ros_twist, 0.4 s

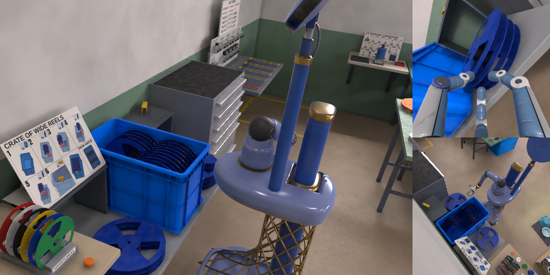R 272 -363 91, 98 3 -19, -19 1 -98, 29, tips 0 -23 146, 20 11 146, -20 12 147. Base. Camera -183 1425 1293, 29 -83 -47, -92 -37 10

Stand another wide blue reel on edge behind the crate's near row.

twist: {linear: {x: 0.036, y: -0.001, z: -0.015}, angular: {x: 0.01, y: -0.02, z: -0.04}}
gripper: {position: 0.030}
thumb: {thumb_x: 0.000, thumb_y: 0.000, thumb_z: 0.000}
index: {index_x: 0.000, index_y: 0.000, index_z: 0.000}
middle: {middle_x: 0.000, middle_y: 0.000, middle_z: 0.000}
cmd_vel: {linear: {x: 0.000, y: 0.000}, angular: {z: 0.000}}
